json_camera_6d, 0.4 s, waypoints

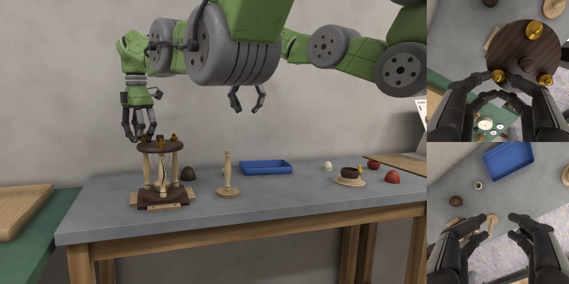R 109 -110 915, 0 98 20, 96 5 -28, 37, tips 18 -27 147, 18 26 147, -18 26 147, -18 -26 147. L -216 -12 817, 1 98 20, 74 12 -66, 19, tips 19 17 146, 18 -18 146, -18 -6 143, -18 7 143. Base. Camera 334, -1 -98 -20
{"right": {"position": [0.109, -0.110, 0.915], "rotation": [0.288, -0.188, 0.939, 0.958, 0.052, -0.283], "gripper": 0.037, "thumb": [0.018, -0.027, 0.147], "index": [0.018, 0.026, 0.147], "middle": [-0.018, 0.026, 0.147], "ring": [-0.018, -0.026, 0.147]}, "left": {"position": [-0.216, -0.012, 0.817], "rotation": [0.669, -0.150, 0.728, 0.743, 0.125, -0.657], "gripper": 0.019, "thumb": [0.019, 0.017, 0.146], "index": [0.018, -0.018, 0.146], "middle": [-0.018, -0.006, 0.143], "ring": [-0.018, 0.007, 0.143]}, "base": [0.000, 0.000, 0.000]}

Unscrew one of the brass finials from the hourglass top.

{"right": {"position": [0.109, -0.110, 0.915], "rotation": [0.288, -0.188, 0.939, 0.958, 0.052, -0.283], "gripper": 0.037, "thumb": [0.018, -0.027, 0.147], "index": [0.018, 0.026, 0.147], "middle": [-0.018, 0.026, 0.147], "ring": [-0.018, -0.026, 0.147]}, "left": {"position": [-0.217, -0.015, 0.819], "rotation": [0.749, -0.135, 0.649, 0.663, 0.139, -0.736], "gripper": 0.024, "thumb": [0.018, 0.020, 0.147], "index": [0.018, -0.021, 0.147], "middle": [-0.018, -0.010, 0.143], "ring": [-0.018, 0.011, 0.144]}, "base": [0.000, 0.000, 0.000]}
